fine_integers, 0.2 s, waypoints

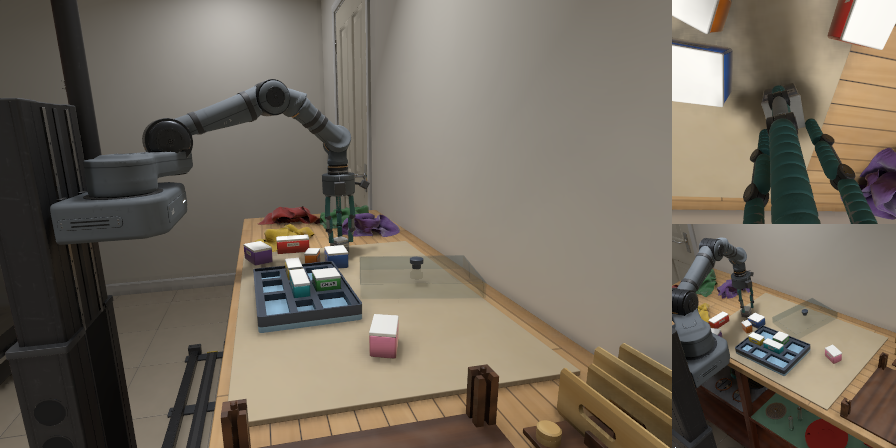R 582 289 64, 1 0 -100, -80 60 -1, 54. Base. Camera 356 -935 396, 17 96 -23, 98 -18 -3
58177,28949,6390,-13971,28052,-77,5428,0,0,0

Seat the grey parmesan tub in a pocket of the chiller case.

58119,28907,7641,-13910,28082,-78,4660,-1,0,0
